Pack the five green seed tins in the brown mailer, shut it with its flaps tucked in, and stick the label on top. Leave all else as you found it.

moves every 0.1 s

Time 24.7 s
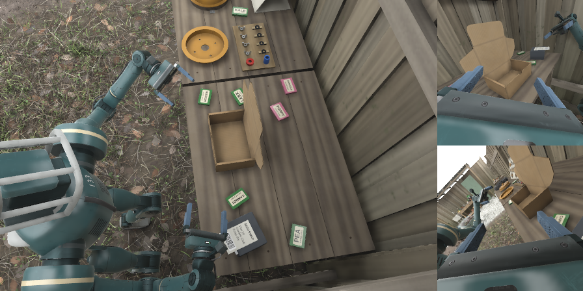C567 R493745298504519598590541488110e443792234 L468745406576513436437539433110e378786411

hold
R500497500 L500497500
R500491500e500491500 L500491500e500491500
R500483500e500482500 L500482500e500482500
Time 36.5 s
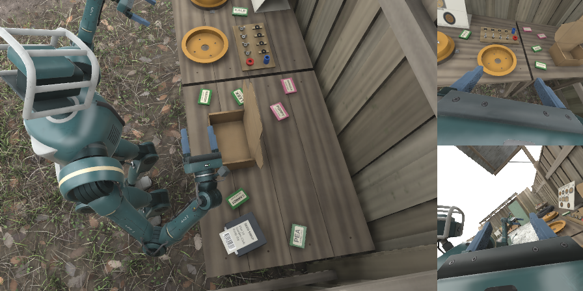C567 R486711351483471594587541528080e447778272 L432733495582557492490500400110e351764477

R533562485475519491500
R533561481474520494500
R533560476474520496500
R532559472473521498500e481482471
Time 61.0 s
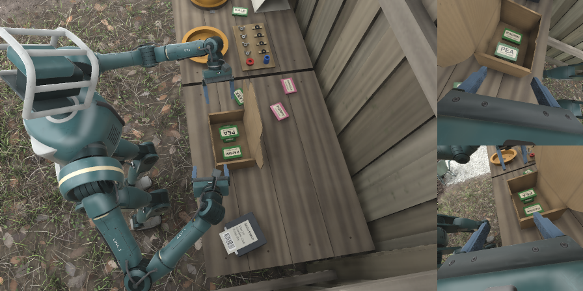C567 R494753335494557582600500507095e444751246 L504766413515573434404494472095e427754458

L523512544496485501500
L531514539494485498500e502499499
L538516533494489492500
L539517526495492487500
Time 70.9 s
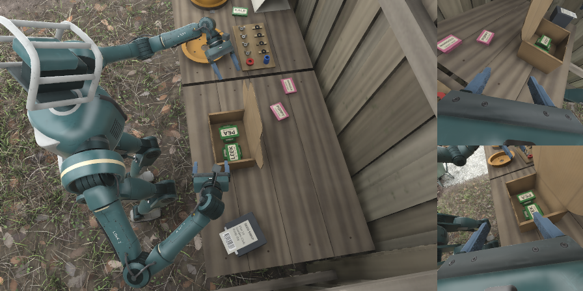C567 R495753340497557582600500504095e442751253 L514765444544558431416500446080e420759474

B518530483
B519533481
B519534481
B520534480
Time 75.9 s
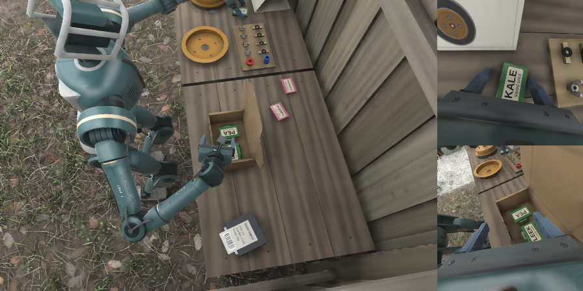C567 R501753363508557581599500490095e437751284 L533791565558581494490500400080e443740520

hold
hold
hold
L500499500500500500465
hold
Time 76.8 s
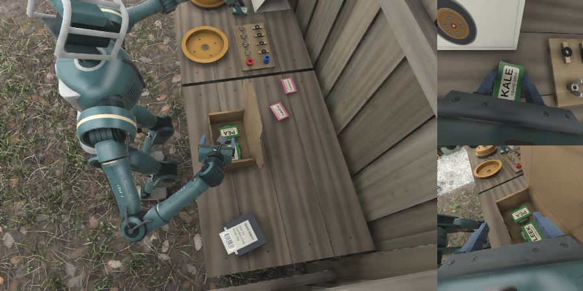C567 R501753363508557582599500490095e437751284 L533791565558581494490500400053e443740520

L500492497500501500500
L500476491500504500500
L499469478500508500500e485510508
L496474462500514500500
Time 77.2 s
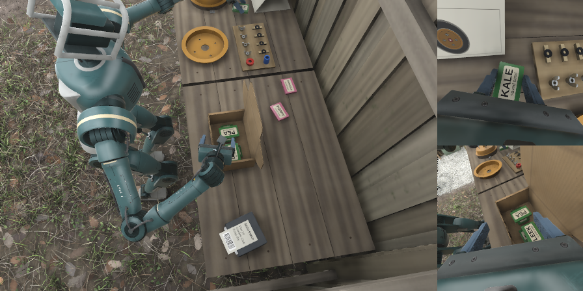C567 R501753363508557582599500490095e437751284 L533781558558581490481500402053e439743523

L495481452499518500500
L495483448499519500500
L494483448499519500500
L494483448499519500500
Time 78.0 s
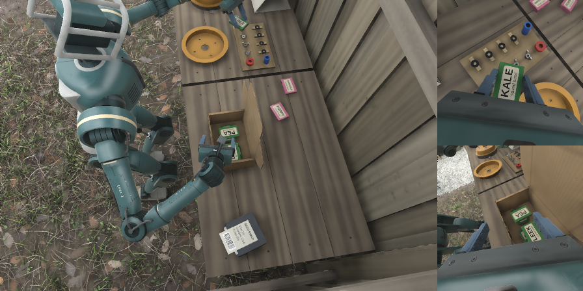C567 R501753363508557582599500490095e437752284 L528767516545581462435500424053e434749524

hold
L501500500500500500500
hold
L500500501 B499498500
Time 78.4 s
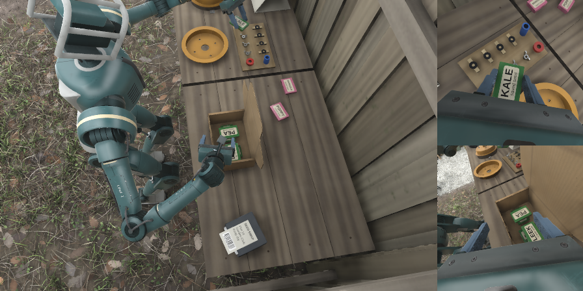C567 R501753363508557581599500490095e437752284 L528767516544581462435500424053e434748524

Le501502498 B498494500
B496489500
B494484500
B491479500
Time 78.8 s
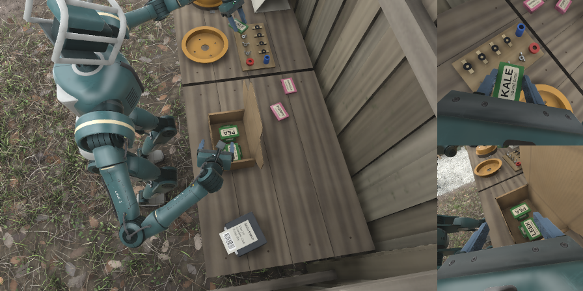C567 R500753358508557581599500490095e436751279 L527767511545581462435500424053e434749519

L500500499 B490474500
B489471500
B487468500
B486466500
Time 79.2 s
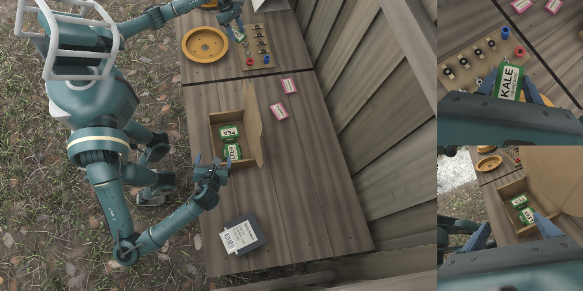C567 R497753344508557581599500490095e433751266 L524767496545581462435500424053e431749505

B486465500
B487465500
B487466500
B487468500
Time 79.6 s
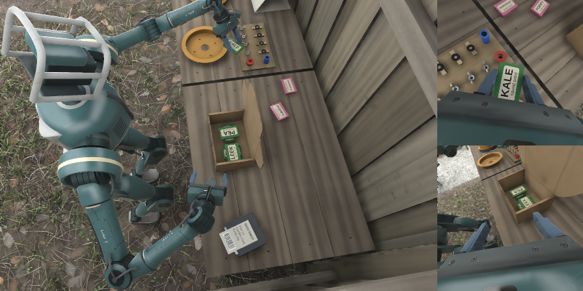C567 R494753327508557582599500490095e430751250 L520767480545581462435500424053e427749489

B488471500
B490474501
B492478501
B494483500
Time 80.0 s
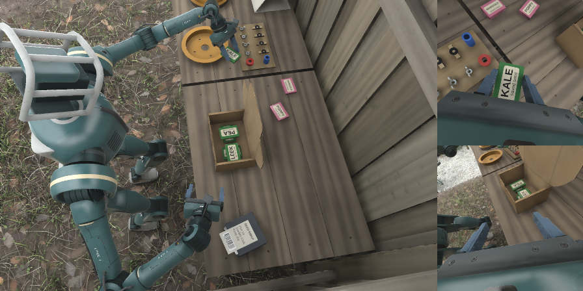C567 R491753316508557582600500490095e427751237 L518767469545581462435500424053e424749477

B495489499
B497495500
hold
hold
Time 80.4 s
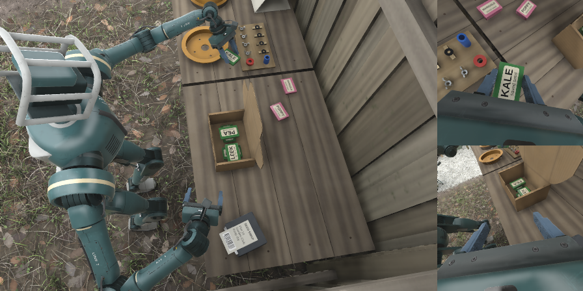C567 R491753314508557582600500490095e426751234 L517767467545581462435500424053e424749473

hold
hold
L496497478500505500500
L492494456500510500500
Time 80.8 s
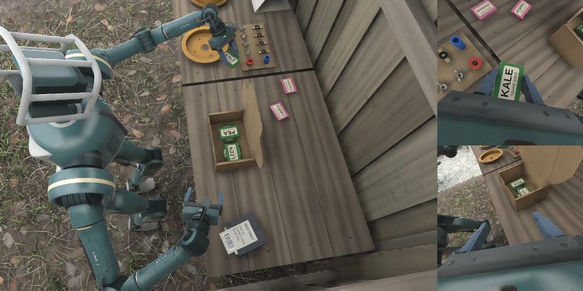C567 R491753314508557581600500490095e426751234 L516767460543581460431500427053e423750473

L489494448500513500500
L489495449499514500500
L490497449499515501500
L491497449500516501500
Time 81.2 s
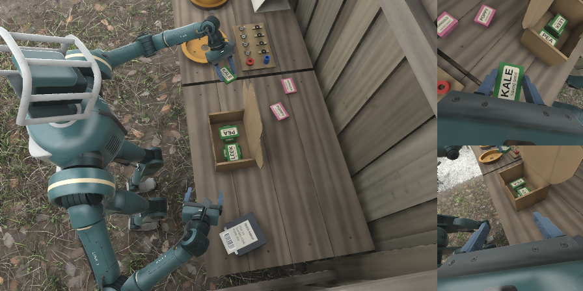C567 R491753314508557581600500490095e426751234 L511765437533581451417499444053e425752470

L492497449500515500500e515506484
L494497449499514500500
L497498449499513500500
L500498449500511499500
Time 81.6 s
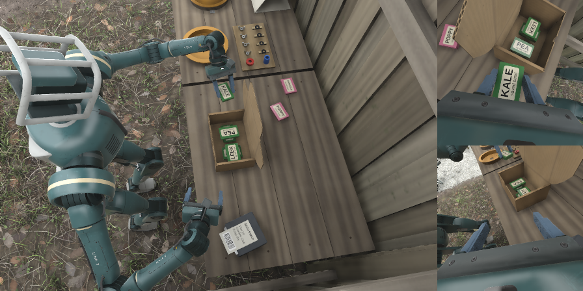C567 R491753314508557581600500490095e426751234 L509764414522581445407500462053e432754463

L501498449500509499500
L502499449500509499500
L504500450500508499500
L505501450500506500500e519501470
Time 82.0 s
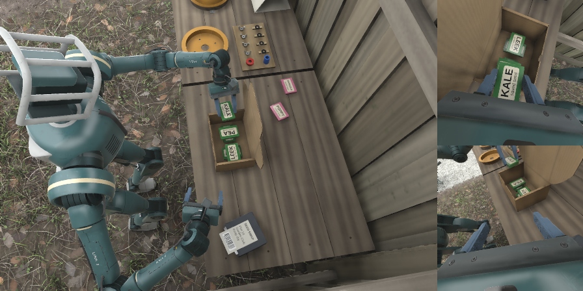C567 R491753314508557581600500490095e426751234 L511763392516581443403501474053e441754453

L505502450500506500500
L505503450500506500500
L505504451500505500500
L505506454500504500500
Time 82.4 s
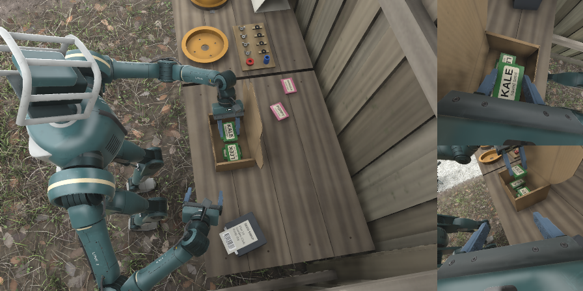C567 R491753314508557581600500490095e426751234 L513765369510581442401500483053e449753439

L503503472
hold
L500500501
L500500501
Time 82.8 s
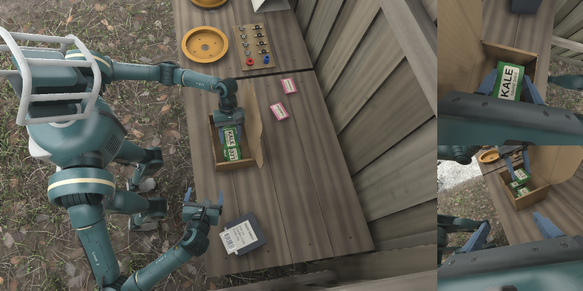C567 R491753314508557581600500490095e426751234 L513766365510581442401500484053e451752434

hold
hold
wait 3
L505514495
L509529489
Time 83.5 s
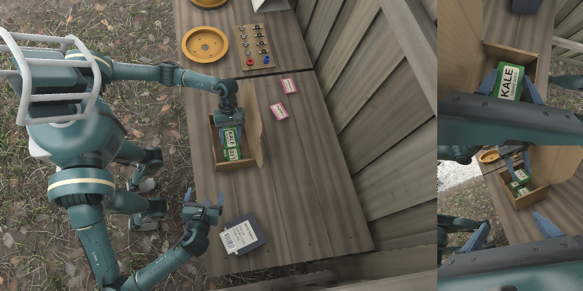C567 R491753314508557581600500490095e426751234 L514768364510581442401500484053e451753433

L509535487
L508531489e498510486
L505525494
L502519498
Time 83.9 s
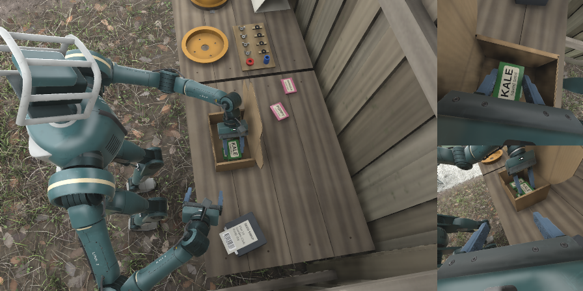C567 R491753314508557581600500490095e426751234 L518781359509581442401500484053e450757428

L500510500
hold
hold
R499487505518494501489 L500503500501501501531
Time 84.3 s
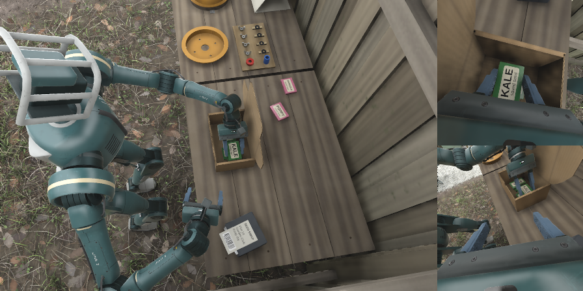C567 R491753314508557582600500490095e426751234 L518783359510581442401500484053e450758428

R497474510536488501500 L499500501
R499469509540489501500 L498483504500500500500
R500467507539492502500 L496463509498500498500
R501463505539496504500 L490455509489504493500
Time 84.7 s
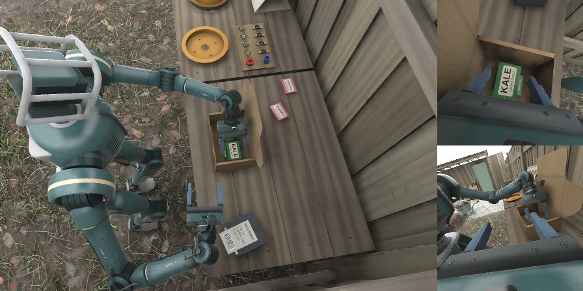C567 R490740318493504600600503507084e427769246 L517776361510580441401501484082e450756430

R504460503539500506500 L484456505479509488500e484517521
R508459500538504508500 L480457501470512484500e476530517
R511460497536507510500 L478454500463514481500e473534509
R516460494533511513500 L478445506460515480500e476529500
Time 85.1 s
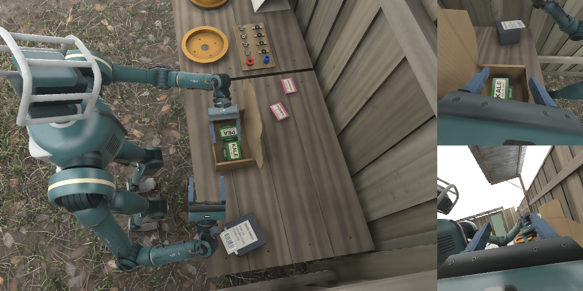C567 R493722318500449586599511506084e426784264 L508756363513546412402521496084e441766438

R521461493530514516500 L480436515460514482500e484521492
R527466492525517518500 L483437522463512486500
R532472492519520520500 L486441528466510489500
R533482493512520520500 L488445535467508491500
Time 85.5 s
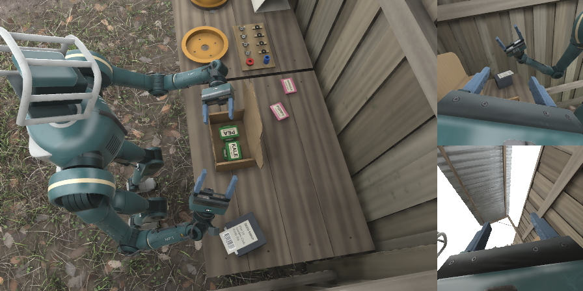C567 R505706315536426556592538491084e423790275 L501729372500491400409541496084e437773434

R532491496504519519500 L488448541468507493500
R532500499497519518500 L490453546468507496500
R532508502491518518500 L491458550468506498500
R531517507485517517500 L492464555468505499500
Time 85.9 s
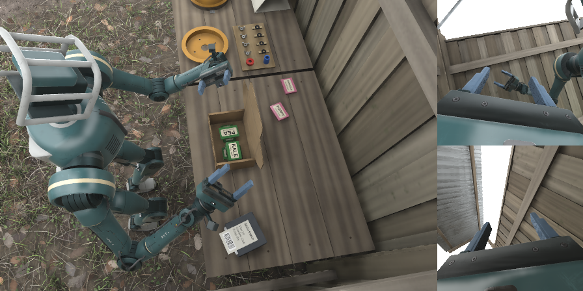C567 R519706314569441542572560466084e427780258 L496708393489446416412544484084e437774429

R528525511480516517500 L493469560468505501500e501503482
R526534513474513517500e525429458 L495476561469504503500
R524540514469511518500e525438475 L497482559470503505500
R518541515467507518500e524449488 L506490561470501511500
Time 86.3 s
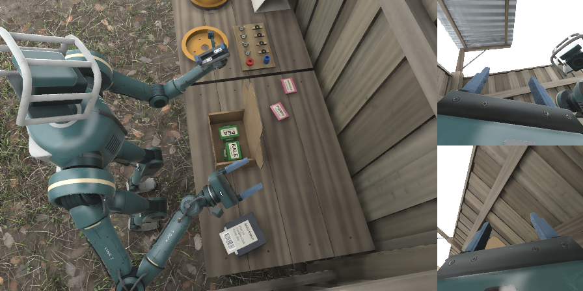C567 R530719321588477541547556431084e439751240 L493697419487414450409530470084e437776422

R511540515467502518500 L518499565471498519500
R505538516468496517500 L529509560474496527500
R500536516469492517500 L537519552477495533500
R497532514471488517500 L541533541480495539500
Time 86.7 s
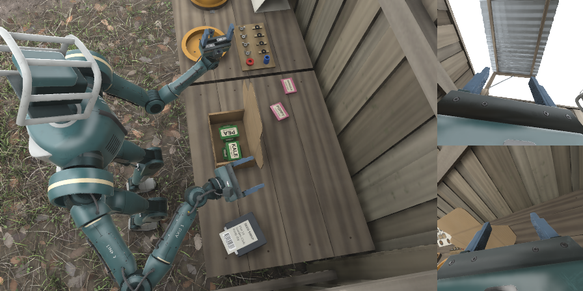C567 R533736327588520544538526411084e447736239 L504700446524404488409482462084e430781418

R496529512473486517500 L541547533482496544500
R494526510474482517500 L534552522486496544500
R492523509475479518500 L525552511490495541500
R493514507483484512500 L517550501493494538500
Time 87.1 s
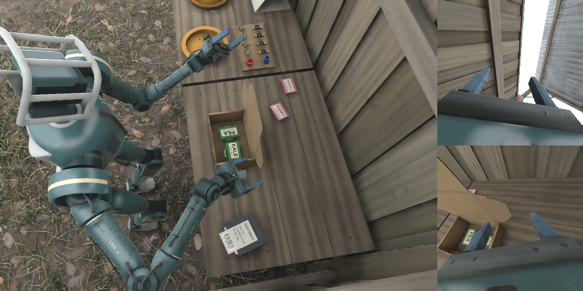C567 R531748331566559547557502418084e454726243 L518721456576436511442425467084e413790429

R496506504493493505500 L510550494495493536500e463488574
L504549486497494537500e477475570
L500547476498496539500e494467558
L501524465504504534500e513457551
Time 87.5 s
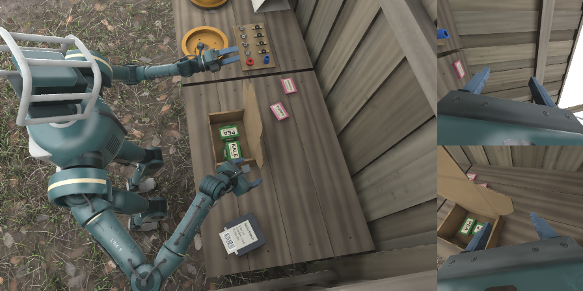C567 R530750332560564547562500421084e456726245 L520741449597487520493405470084e402781458

L505495457512515527500e527447546
L506478457521522520500e530441540
L505472461529524514500e527440531
L503477468534525511500e521444523
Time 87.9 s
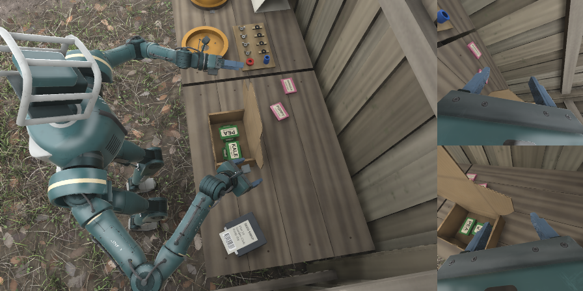C567 R530750332560564547562500421084e456726245 L523736430598518494511420441084e414757475

L500485473536526510500e517451516
L496499478537526509500
L493513482538526510500
L489531488539527512500
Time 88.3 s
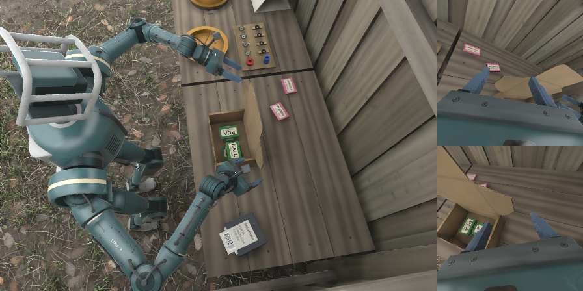C567 R530750332560564547562500421084e456726245 L521736420587543475490466406084e420739480

L486544492538527513500
R500500500 L489533495526519509500
L496512498510508504500
hold
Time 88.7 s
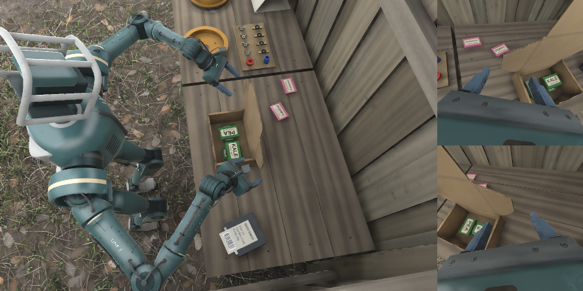C567 R530750332560564547562500421084e456726245 L517749418572564474466500406084e422735479

L500500500
R501500501 L501500499
R509500512 L513500493
R519501525 L528501486
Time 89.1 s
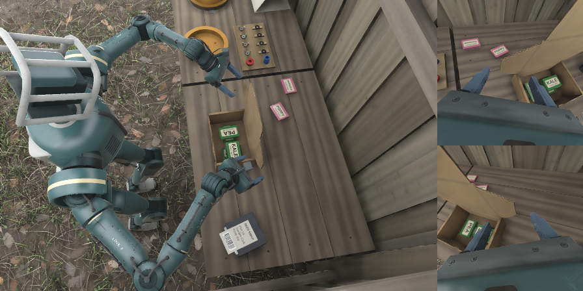C567 R533749336560564547562500421084e458726247 L521749415572564474466500406084e425735478

R524503531 L533502484
R522502529 L528500486500499500500
R509500520500503500500 L511499489500496499500
R494500509500506500500 L495500492500492499500
